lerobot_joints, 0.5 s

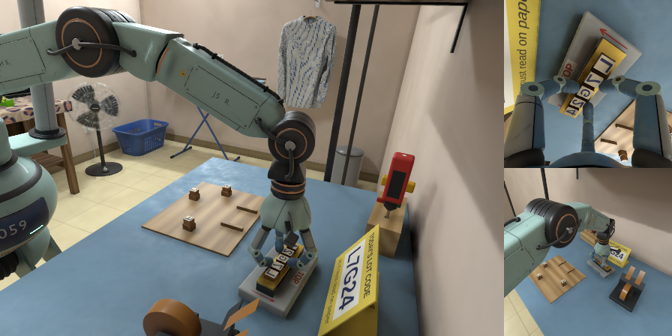R joints -11 61 49 -2 62 -161, 649 134 46, 1 0 -100, -99 12 -1, 35, tips 0 -23 135, 22 13 135, -24 14 135. Torso joints 272. Base. Camera 769 -322 442, -35 85 -40, 91 41 5
{"j1.pos": -11.3, "j2.pos": 60.5, "j3.pos": 48.6, "j4.pos": -1.6, "j5.pos": 62.5, "j6.pos": -161.5, "grip.pos": 25, "thumb_x.pos": 0.0, "thumb_y.pos": -23.0, "thumb_z.pos": 135.4, "index_x.pos": 22.3, "index_y.pos": 13.2, "index_z.pos": 134.8, "middle_x.pos": -23.9, "middle_y.pos": 14.0, "middle_z.pos": 134.9, "t1.pos": 272.4, "forward.pos": 0.0, "left.pos": 0.0, "turn_left.pos": 0.0}

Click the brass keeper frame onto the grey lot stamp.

{"j1.pos": -11.4, "j2.pos": 58.0, "j3.pos": 48.8, "j4.pos": -1.6, "j5.pos": 65.0, "j6.pos": -161.4, "grip.pos": 61, "thumb_x.pos": 0.0, "thumb_y.pos": -48.0, "thumb_z.pos": 146.4, "index_x.pos": 47.4, "index_y.pos": 27.7, "index_z.pos": 147.8, "middle_x.pos": -43.0, "middle_y.pos": 25.3, "middle_z.pos": 147.4, "t1.pos": 272.2, "forward.pos": 0.0, "left.pos": 0.1, "turn_left.pos": 0.0}
